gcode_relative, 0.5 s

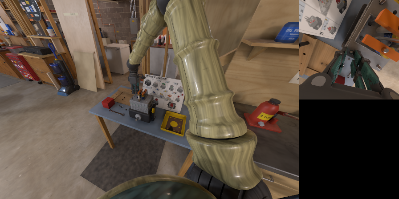R 795 -327 215, 0 -1 -100, -74 67 -1, 21. Base. Head -32 38. Camera 123 -46 683, 67 -42 -62, -53 -85 0

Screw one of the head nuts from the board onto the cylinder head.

G91 G1 X-11.8 Y3.5 Z-0.5 A0.1 B0.2 C43.6 S9.4
